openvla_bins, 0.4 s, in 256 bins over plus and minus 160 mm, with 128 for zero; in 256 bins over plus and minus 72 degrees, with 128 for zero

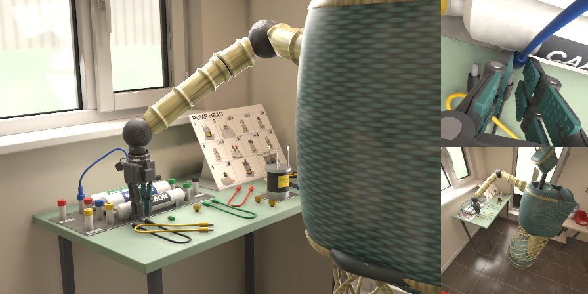R -237 185 1629, 2 97 23, 71 -17 68, 15. Base. Camera 1316, -2 -98 -19

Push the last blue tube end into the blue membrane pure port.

128 124 128 128 128 128 0 128 128 128
